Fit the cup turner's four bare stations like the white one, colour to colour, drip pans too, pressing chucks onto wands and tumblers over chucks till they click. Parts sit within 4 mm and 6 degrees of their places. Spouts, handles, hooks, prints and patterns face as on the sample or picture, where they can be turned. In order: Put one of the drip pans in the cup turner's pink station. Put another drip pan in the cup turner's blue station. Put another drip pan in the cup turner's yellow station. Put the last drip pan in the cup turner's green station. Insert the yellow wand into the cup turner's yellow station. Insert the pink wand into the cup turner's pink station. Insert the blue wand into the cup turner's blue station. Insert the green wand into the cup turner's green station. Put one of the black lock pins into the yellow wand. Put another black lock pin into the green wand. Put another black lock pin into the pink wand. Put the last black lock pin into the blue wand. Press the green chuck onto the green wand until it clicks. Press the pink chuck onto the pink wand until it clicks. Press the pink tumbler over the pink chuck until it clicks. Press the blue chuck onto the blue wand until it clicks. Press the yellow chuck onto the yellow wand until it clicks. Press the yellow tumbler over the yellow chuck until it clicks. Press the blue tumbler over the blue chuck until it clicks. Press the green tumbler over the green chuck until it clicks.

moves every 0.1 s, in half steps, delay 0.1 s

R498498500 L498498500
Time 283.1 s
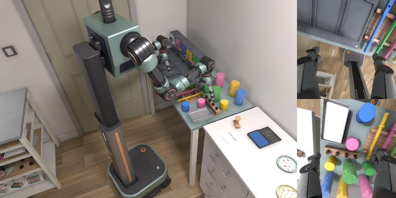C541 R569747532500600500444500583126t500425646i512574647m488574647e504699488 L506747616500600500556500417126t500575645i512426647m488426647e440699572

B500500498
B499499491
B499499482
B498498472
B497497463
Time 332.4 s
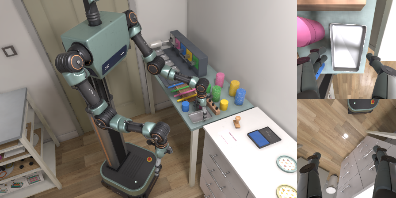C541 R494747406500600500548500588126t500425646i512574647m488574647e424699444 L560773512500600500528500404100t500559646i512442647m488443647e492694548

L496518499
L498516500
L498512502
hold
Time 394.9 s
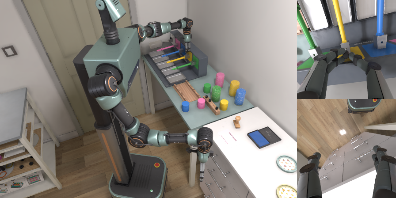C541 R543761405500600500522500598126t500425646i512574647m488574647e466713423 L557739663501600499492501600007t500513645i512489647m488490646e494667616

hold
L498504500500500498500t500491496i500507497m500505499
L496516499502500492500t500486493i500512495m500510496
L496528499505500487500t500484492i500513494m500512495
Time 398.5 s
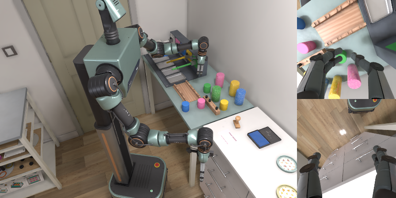C541 R543761405500600500522500598126t500425646i512574647m488574647e466713423 L570743584493600501519500598019t500519646i512482647m488482647e496696593

L518512391500510498500
L518516391498510498500
L520520392498510498500
L523522395499510496500
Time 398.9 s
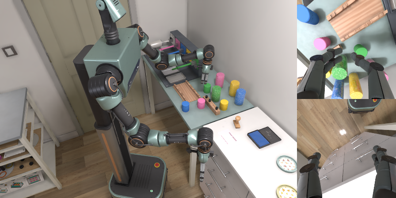C541 R543761405500600500522500598126t500425646i512574647m488574647e466713423 L575746560493600502527500596019t500519646i512482647m488482647e502705572

L527524395499510496500
L531528398499512496500
L534534403499512494500
L534540411497512493500
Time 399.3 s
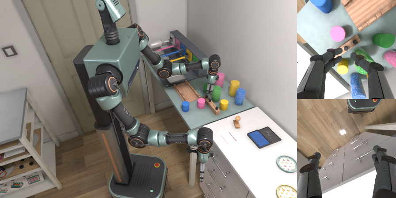C541 R543761405500600500522500598126t500425646i512574647m488574647e466713423 L581752538496600501535500594019t500519646i512482647m488482647e506706551

L532542421497510493500
L525538442499508496500
L515530460499508496500
L506516481
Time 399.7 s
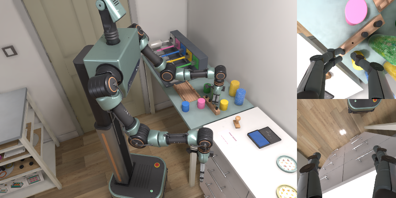C541 R543761405500600500522500598126t500425646i512574647m488574647e466713423 L588761522499600501542500591019t500519646i512482647m488482647e510703538

hold
L498498502
hold
hold
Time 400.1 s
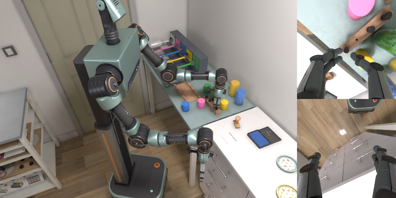C541 R543761405500600500522500598126t500425646i512574647m488574647e466713423 L589763519500600500544499590019t500519646i512482647m488482647e511702536

hold
L500498502
L499500504
hold
hold
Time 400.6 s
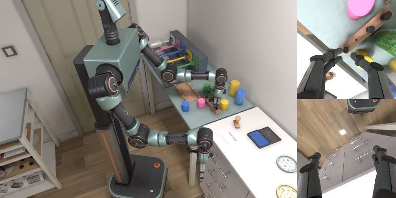C541 R543761405500600500522500598126t500425646i512574647m488574647e466713423 L590763520501600500543499590019t500519646i512482647m488482647e511702537

L498498502
hold
L498502502
L498508500
L496516499500500502500
L496522499
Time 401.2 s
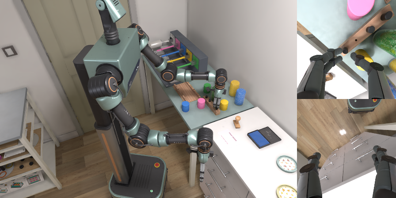C541 R543761405500600500522500598126t500425646i512574647m488574647e466713423 L590764520501600500543499590019t500519646i512482647m488482647e511702537

L498522502
L498516502
L498508500
L498502500
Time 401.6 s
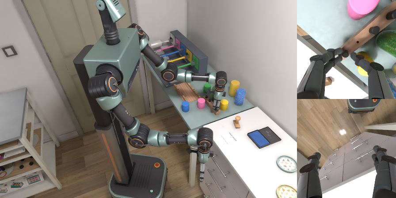C541 R543761405500600500522500598126t500425646i512574647m488574647e466713423 L589769520499600500543500590019t500519646i512482647m488482647e512701537

hold
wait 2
L498498502t500495500i500505500m500505500
L498500502
Lt500495500i500506500m500505500
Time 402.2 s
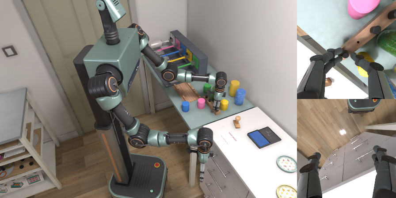C541 R543761405500600500522500598126t500425646i512574647m488574647e466713423 L589769520500600500543500590018t500518646i512483647m488483647e512701537

Lt500495500i500506500m500505500
Lt500499500i500506500m500505500
Lt500498499i500502499m500501499
Lt500495497i500503498m500503498
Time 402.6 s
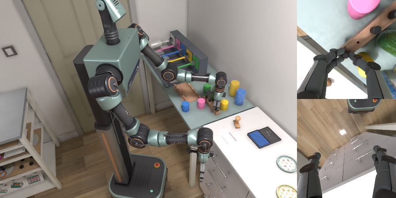C541 R543761405500600500522500598126t500425646i512574647m488574647e466713423 L589770520500600500543500590009t500514646i512488648m488488647e512701537

L498496500t500490496i500505497m500505497
L498480500
L498462500t500493497
L495450503
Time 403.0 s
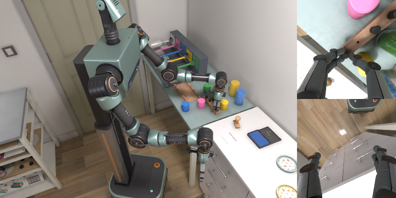C541 R543761405500600500522500598126t500425646i512574647m488574647e466713423 L589769520500600500543500590007t500513645i512489647m488488646e512701537

L494446509500498500500
L486444534500494500500
L478448561498488502500
L470452588498486502500
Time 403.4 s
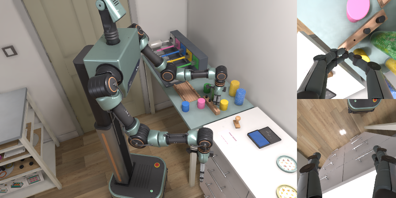C541 R543761405500600500522500598126t500425646i512574647m488574647e466713423 L589758522500600500542500591007t500512645i512489647m488488646e510703539

L467456601500486502500
L468464608500486502500
L472468609500486502500
L474472609500488502500
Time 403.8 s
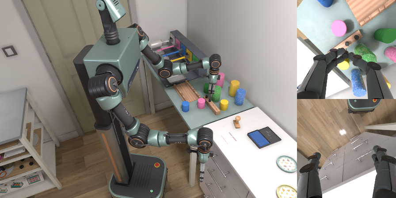C541 R543761405500600500522500598126t500425646i512574647m488574647e466713423 L583749542499600499532501595007t500512645i512489647m488488646e506706556

L475474611500488502500
L478476610500486502500
L479476612500486502500
L479476612500486502500
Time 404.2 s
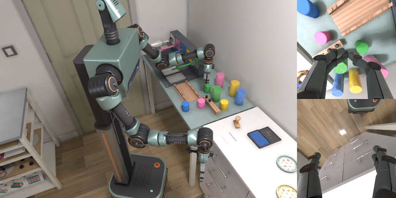C541 R543761405500600500522500598126t500425646i512574647m488574647e466713423 L578744565498600498523502597007t500512645i512489647m488488646e501702577

L478478610500488502500
L476478609500488500500
L476476609500486500500
L477476614500486500500
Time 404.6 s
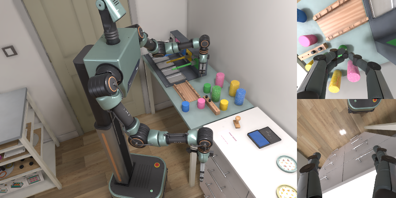C541 R543761405500600500522500598126t500425646i512574647m488574647e466713423 L574740588498600498514503599007t500512645i512489647m488488646e496692598

L478478608500488500500
L477478612500486500500
L480480610500486500500
L481488606500486498500
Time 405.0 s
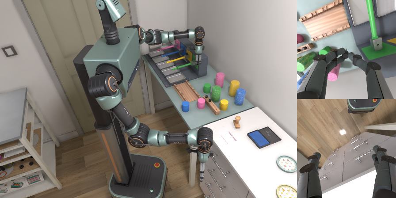C541 R543761405500600500522500598126t500425646i512574647m488574647e466713423 L569735612497600497504503600007t500512645i512489647m488488646e491677612

L484494601502486498500
L487504577502490498500
L493508552501492496500
L495506523
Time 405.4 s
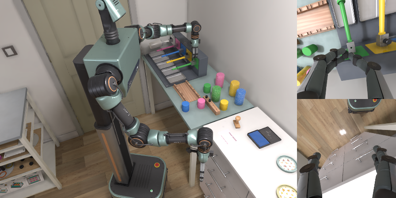C541 R543761405500600500522500598126t500425646i512574647m488574647e466713423 L567734633499600497494503600007t500512645i512489647m488488646e490669616

hold
hold
hold
hold
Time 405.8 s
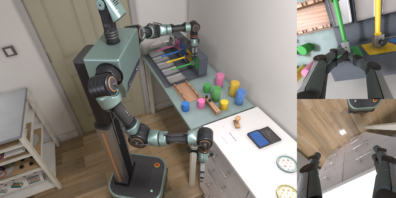C541 R543761405500600500522500598126t500425646i512574647m488574647e466713423 L566736636500600497493503600007t500512645i512489647m488488646e490669617

hold
hold
L497496495
hold
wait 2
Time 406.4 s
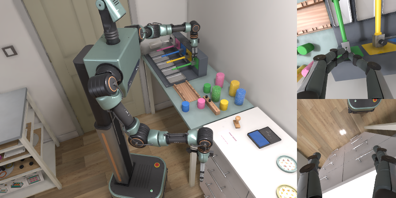C541 R543761405500600500522500598126t500425646i512574647m488574647e466713423 L566736636500600497493503600007t500512645i512489647m488488646e490669617

L496502499
L496508501498500500500
L496516499
L496518499
L497510497
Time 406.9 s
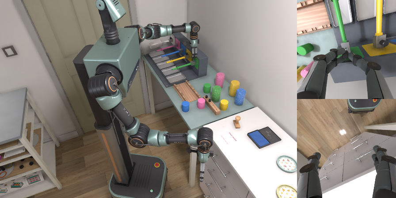C541 R543761405500600500522500598126t500425646i512574647m488574647e466713423 L566738636500600496493504600007t500512645i512489647m488488646e490670616

hold
hold
hold
L496516499504498493500t500490496i500509496m500509497
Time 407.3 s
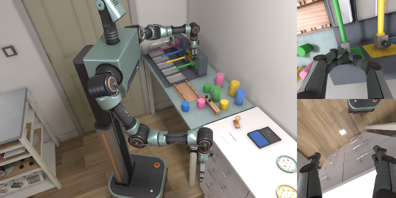C541 R543761405500600500522500598126t500425646i512574647m488574647e466713423 L566739636500600497493503600007t500512645i512489646m488488646e490671615

L496532499505498487500t500485493i500513494m500512495
L494536499505500487500
L494530499505500489500t500485493i500512495
L496518499
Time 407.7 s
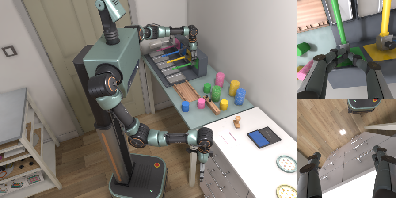C541 R543761405500600500522500598126t500425646i512574647m488574647e466713423 L566744636507600499492501600005t500512644i512490645m488489646e486670617

hold
hold
hold
Lt500489496i500509497m500509497
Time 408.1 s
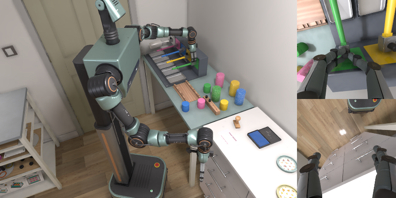C541 R543761405500600500522500598126t500425646i512574647m488574647e466713423 L566746636509600500492500600005t500512644i512490645m488489646e485670618

Lt500496499i500503499m500503499
L498500500t500501500i500499500m500499500
Lt500502500i500498500m500498500
Lt500503500i500497500m500497500
L496496499t500503500i500497500m500497500
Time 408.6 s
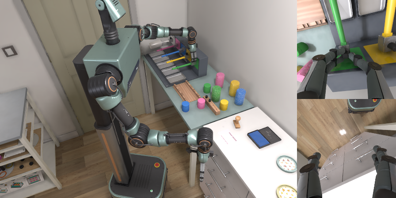C541 R543761405500600500522500598126t500425646i512574647m488574647e466713423 L566746636509600500492500600009t500514645i512488646m488487646e485670618

L492482498i500497500m500497500
L489464494i500497500
L490452471500498502500
L492454443500496508500t500501500m500499500
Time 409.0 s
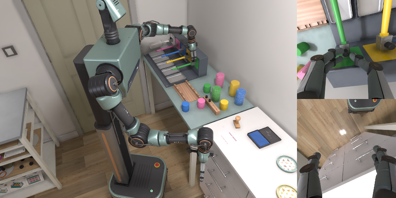C541 R543761406500600500522500598126t500425646i512574647m488574647e466713423 L565742636509600501492500600015t500516645i512485646m488484646e484666620

L496474415500494508500t500502500i500498501m500499500
L500496398499492506500m500498500
L505514393499492506500i500498501
L508524391499492504500
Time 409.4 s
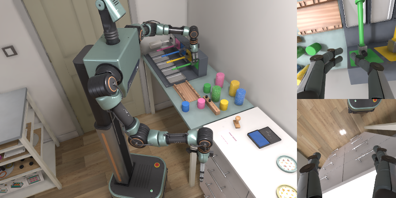C541 R543761405500600500522500598126t500425646i512574647m488574647e466713423 L565738618504600501487500599018t500518645i512483646m488483646e484665620

L512530390500492502500t500501500
L511532394500492500500
L511532394498492500500
L510532392498492502500
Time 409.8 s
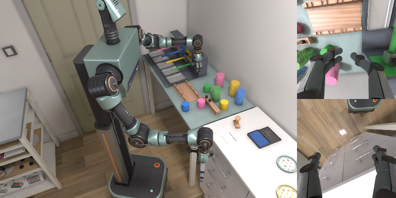C541 R543761405500600500522500598126t500425646i512574647m488574647e466713423 L568745595503600501481500598020t500519645i512482647m488482646e487685608

L510532392500492502500
L511532394500492500500
L511534394500492500500
L513534394500490502500
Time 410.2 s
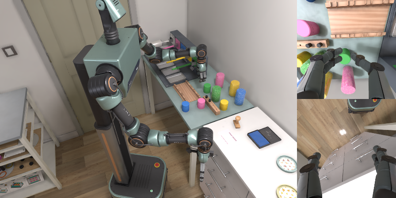C541 R543761405500600500522500598126t500425646i512574647m488574647e466713423 L571752573502600500476501597020t500519645i512482647m488482646e491701589

L518536401500490502500
L523536413500490500500
L524534436500492500500
L521528462500494500500
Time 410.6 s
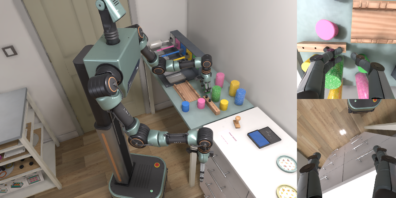C541 R543761405500600500522500598126t500425646i512574647m488574647e466713423 L576760554500600500469500595020t500519645i512482647m488482646e496709568

L511514486500496500500
L503504497500498500500
hold
hold
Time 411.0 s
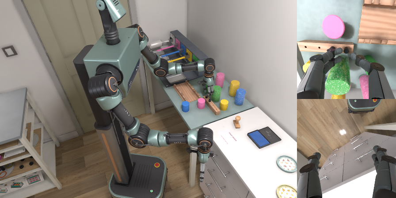C541 R543761405500600500522500598126t500425646i512574647m488574647e466713423 L578763550500600500466500594020t500519645i512482647m488482646e499709562

hold
hold
L498498502
L499498504
hold
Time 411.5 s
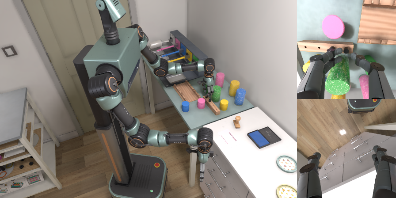C541 R543761405500600500522500598126t500425646i512574647m488574647e466713423 L578763551500600500466500594020t500519645i512482647m488482646e499709562

hold
hold
L496506499
L496514499
L494522499
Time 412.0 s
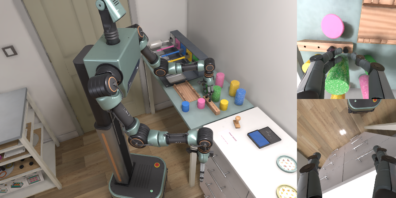C541 R543761405500600500522500598126t500425646i512574647m488574647e466713423 L578764551500600500466500594020t500519645i512482647m488482646e499709562

L496524499
L498522500
L498514500
hold
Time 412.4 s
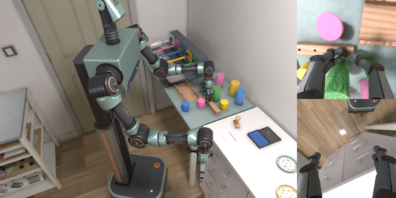C541 R543761405500600500522500598126t500425646i512574647m488574647e466713423 L578768551500600500466500594020t500519645i512482647m488482646e499709561

hold
hold
L498498500t500496500i500505500m500504500
L498500500
Li500505500
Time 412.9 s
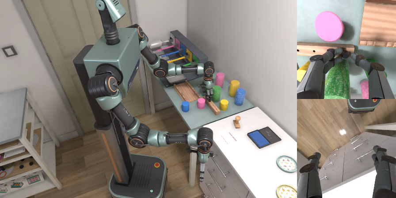C541 R543761405500600500522500598126t500425646i512574647m488574647e466713423 L578770551500600500466500594019t500518645i512483647m488482646e499709561

Lt500496500i500505500m500504500
Lt500496500i500505500m500504500
Li500505500
Lt500499500i500501499m500501500
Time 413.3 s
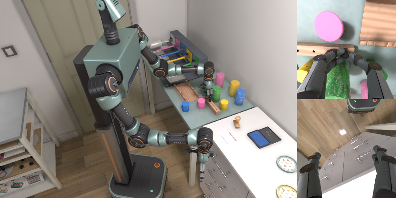C541 R543761405500600500522500598126t500425646i512574647m488574647e466713423 L578770551500600500466500594010t500514645i512489647m488487646e499709561

L498496500t500496498i500503498m500502499
L498482500t500493497i500505497m500505498
L498466500
L498454502t500493497i500506498m500506498
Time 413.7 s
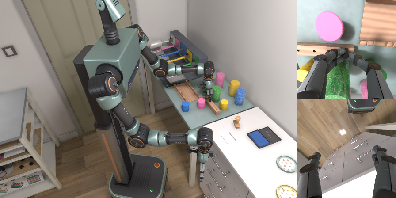C541 R543761405500600500522500598126t500425646i512574647m488574647e466713423 L578769551500600500466500594008t500514645i512489646m488487647e499709561

L497448505500502500500
L487446524500506502500
L474450545500510502500
L470454571500514502500
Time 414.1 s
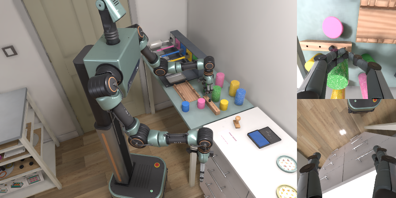C541 R543761405500600500522500598126t500425646i512574647m488574647e466713423 L578760551500600500467500595007t500513645i512490646m488488646e499708565

L474454590499516504500
L478456598501516504500
L484458599501514504500
L484460599499514504500
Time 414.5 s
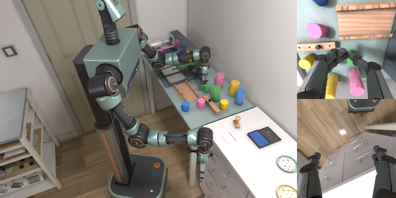C541 R543761405500600500522500598126t500425646i512574647m488574647e466713423 L572749570498600500479499598007t500513645i512490646m488488646e495703582

L484458601499516504500
L482458599501516504500
L482458599501514504500
L484460593502514502500
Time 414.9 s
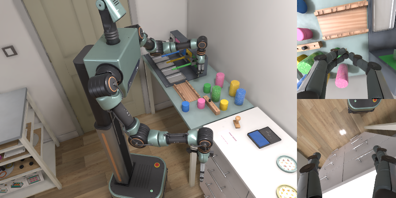C541 R543761405500600500522500598126t500425646i512574647m488574647e466713423 L569741591495600501490499599007t500513645i512490646m488488646e493691600

L483462586502514502500
L486470564500510502500
L490478545500506502500
L493486523
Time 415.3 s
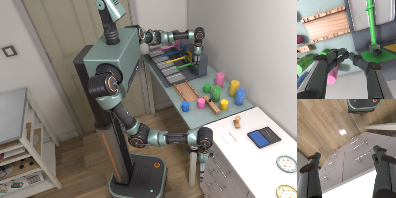C541 R543761405500600500522500598126t500425646i512574647m488574647e466713423 L566734609493600501499499600007t500513645i512490646m488488646e490678611

hold
hold
hold
hold
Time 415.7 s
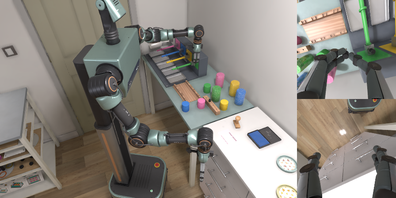C541 R543761405500600500522500598126t500425646i512574647m488574647e466713423 L566733612492600501500499600007t500513645i512490646m488488646e490676613

hold
hold
L497498497
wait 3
B499503501
B496513506
B492528513
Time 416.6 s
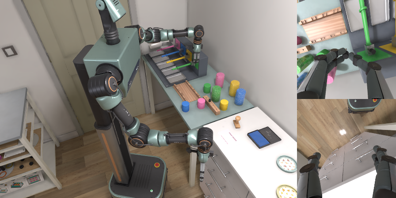C541 R543761406500600500522500598126t500425646i512574647m488574647e466713423 L565733612492600502500498600007t500513645i512490646m488488646e490676613

B487542519
B483552523
Lt500494498i500504499 B481558526
B481560527
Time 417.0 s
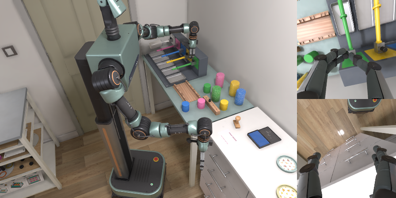C541 R546762426500600501517500598126t500425646i512574647m488574647e468713441 L558733633492600502495498600007t500513645i512490646m488488646e482676632

B483554524
B486545521
B490534516
B494521510
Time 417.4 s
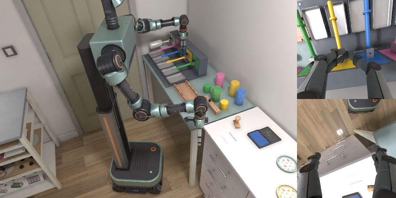C541 R548761461500600499510501599126t500425646i512574647m488574647e469713467 L545734668492600500488499599007t500513645i512490647m488488646e470676659

L498494491
hold
hold
hold
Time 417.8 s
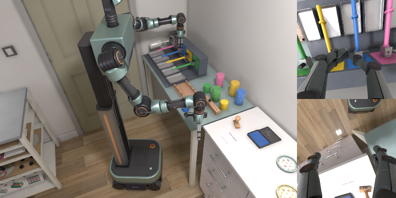C541 R548761467500600500509500600126t500425646i512574647m488574647e469713473 L542733674492600500486499599007t500513645i512490647m488488646e467676665

hold
hold
hold
hold
